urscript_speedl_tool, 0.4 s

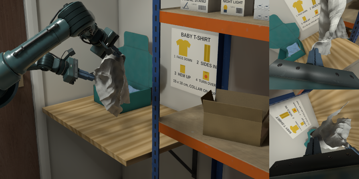R -73 376 1607, 48 59 64, -59 76 -26, 2. L -195 499 1684, 84 43 34, 9 51 -86, 2. Base. Camera 754, 0 31 95, 100 1 0

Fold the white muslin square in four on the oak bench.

speedl(in_tool([0.018, 0.036, 0.004, -0.04, 0.03, 0.02]), a=5) # right
rq_move(251) # right
speedl(in_tool([-0.005, -0.049, -0.015, 0.00, -0.18, 0.38]), a=5) # left
rq_move(255) # left
set_base([0.000, 0.000, 0.000])
